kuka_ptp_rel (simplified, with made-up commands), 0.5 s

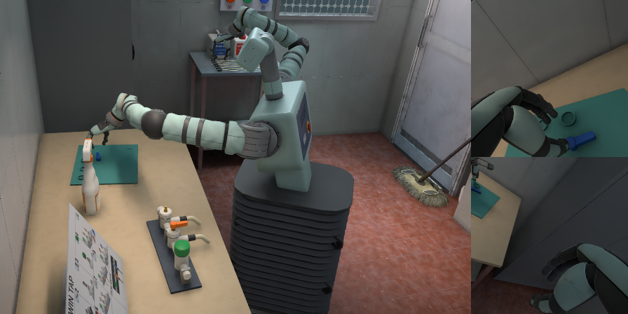R joints 120 123 -63 127 138 -102 68, 399 -362 332, -1 0 -100, 100 -1 -1, 29, tips 13 18 105, 20 60 105, 5 60 105. L joints 106 35 -89 66 86 -89 141, 729 103 80, 19 -17 -97, -67 -75 0, 31, tips 12 -17 105, 20 -60 105, 5 -61 105. Torso joints 126. Base. Camera -94 1502 973, 18 -85 -50, -97 -25 8

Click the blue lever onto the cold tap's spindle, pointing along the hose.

R: GRIP(29.4)
L: PTP_REL {A1 -0.69, A2 -0.48, A3 -0.11, A4 -0.53, A5 -0.79, A6 0.67, A7 -0.01}
L: GRIP(20.6)
L: SET_thumb({thumb_x 0.6, thumb_y -8.9, thumb_z -1.5})
L: SET_index({index_x -0.5, index_y 5.2, index_z -0.8})
L: SET_middle({middle_x 0.0, middle_y 4.8, middle_z -0.8})
